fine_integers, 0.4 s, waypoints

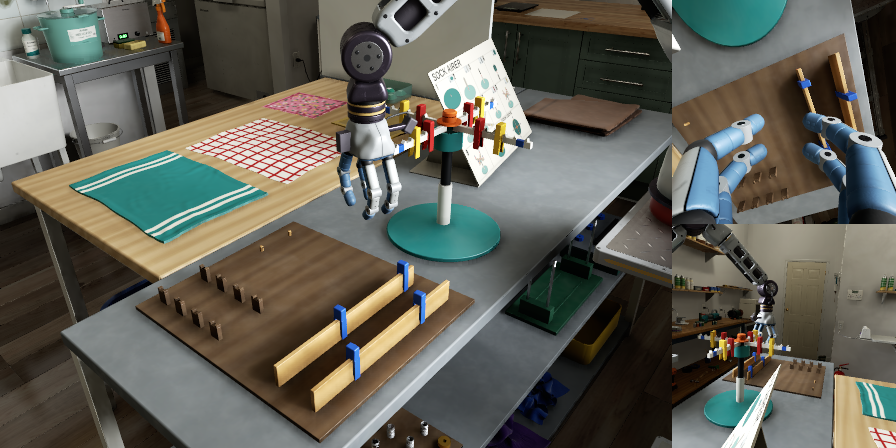R 644 398 1044, -1 0 -100, -94 35 0, 40, tips 18 -28 146, 18 28 146, -18 28 146, -18 -28 146. Base. Camera 80 1076 1499, 60 -63 -49, -74 -67 -4
64440,39766,104384,17939,-25710,4,3960,1845,-2788,14641,1842,2772,14628,-1842,2827,14626,-1842,-2766,14635,0,0,0

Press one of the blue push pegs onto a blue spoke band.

59369,38894,96767,22104,-22196,-20,3961,1870,-2833,14626,1842,2844,14609,-1842,2780,14626,-1842,-2772,14626,-1,-7,-3
